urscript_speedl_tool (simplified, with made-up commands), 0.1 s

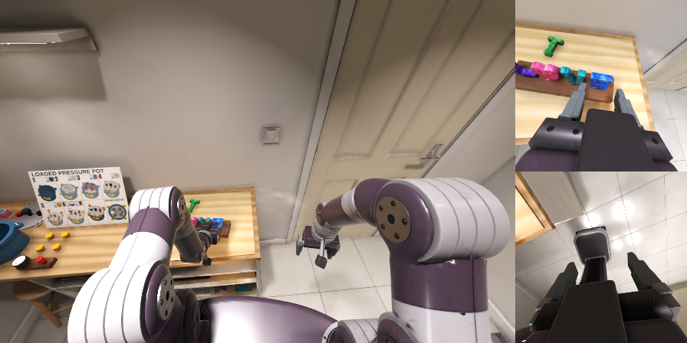R 191 633 273, 0 100 0, 99 0 -12, 94. L -191 728 425, 6 64 77, 100 -1 -7, 53. Base. Camera 1689, 0 68 73, 100 0 0

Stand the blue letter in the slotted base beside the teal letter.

right: speedl(in_tool([-0.003, 0.001, -0.001, 0.00, 0.00, 0.00]), a=5)
right: rq_move(0)
left: speedl(in_tool([0.049, 0.002, -0.137, 0.00, 0.00, 0.00]), a=5)
left: rq_move(111)
set_base([0.000, 0.000, 0.00])
